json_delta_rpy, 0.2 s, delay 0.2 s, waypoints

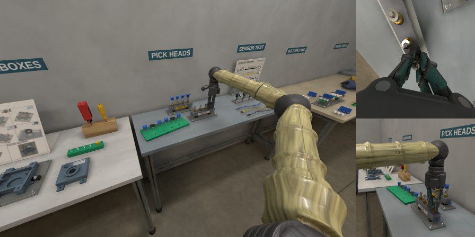R 792 -724 949, 0 0 -100, 72 -70 0, 14. Camera 128 -63 1425, 72 -41 -56, -50 -87 -1

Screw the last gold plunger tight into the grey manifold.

{"arm": {"position": {"x": -0.7, "y": 2.8, "z": 4.0}, "rotation": {"roll": 0.5, "pitch": -0.2, "yaw": -18.0}, "grip": 0.22}}
